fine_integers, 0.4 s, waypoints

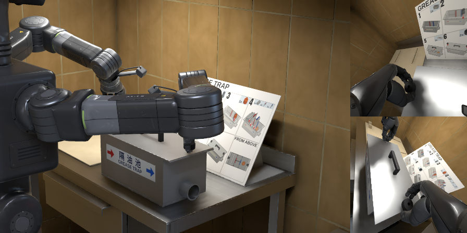R 449 -192 180, 0 0 -100, 72 70 0, 42, tips 15 18 124, 24 75 125, 6 76 126, -10 40 66, -21 39 60. L 455 141 178, 0 0 -100, -72 -69 0, 24, tips 15 -27 124, 24 -66 125, 6 -67 125, -10 -43 56, -22 -42 51. Base. Camera -600 -1310 723, 64 71 -29, 75 -66 1
44861,-19234,18004,12224,28925,-39,4220,1530,1836,12419,2379,7513,12512,601,7599,12582,-975,3987,6576,-2093,3912,5971,45481,14114,17815,28902,-12274,28,2444,1472,-2696,12426,2357,-6618,12514,601,-6662,12521,-1022,-4270,5557,-2217,-4222,5100,0,0,0

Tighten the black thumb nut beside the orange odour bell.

44861,-19260,17878,12216,28907,-56,4225,1516,1816,12394,2380,7464,12515,597,7593,12586,-975,4047,6574,-2151,3915,5981,45461,14067,17773,28907,-12275,21,977,1613,-4084,12047,2253,-5905,12334,579,-6083,12283,-1032,-4289,5517,-2156,-4177,5111,4,11,2
